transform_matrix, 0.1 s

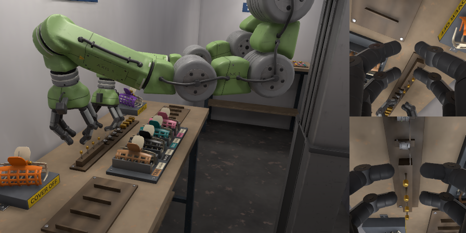R 598 61 922, 0 23 -97, -100 0 0, 26, tips 18 -21 130, 18 21 130, -18 21 130, -18 -21 130. L 528 317 1021, 1 -18 -98, 93 35 -6, 15, tips 19 15 146, 18 -16 147, -18 -16 147, -18 16 147. Base. Camera 127 899 1333, 23 -91 -35, -96 -26 4
right matrix: 0.000 -1.000 0.003 0.598 -0.974 0.000 0.225 0.061 -0.225 -0.003 -0.974 0.922; gripper: 0.026; thumb: 0.018 -0.021 0.130; index: 0.018 0.021 0.130; middle: -0.018 0.021 0.130; ring: -0.018 -0.021 0.130
left matrix: -0.359 0.933 0.008 0.528 0.918 0.355 -0.179 0.317 -0.169 -0.057 -0.984 1.021; gripper: 0.015; thumb: 0.019 0.015 0.146; index: 0.018 -0.016 0.147; middle: -0.018 -0.016 0.147; ring: -0.018 0.016 0.147
base: 0.000 0.000 0.000

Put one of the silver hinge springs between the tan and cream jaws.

right matrix: 0.000 -1.000 0.005 0.598 -0.974 0.001 0.225 0.061 -0.225 -0.005 -0.974 0.913
left matrix: -0.359 0.933 0.006 0.528 0.918 0.355 -0.179 0.317 -0.169 -0.059 -0.984 1.021; thumb: 0.019 0.016 0.146
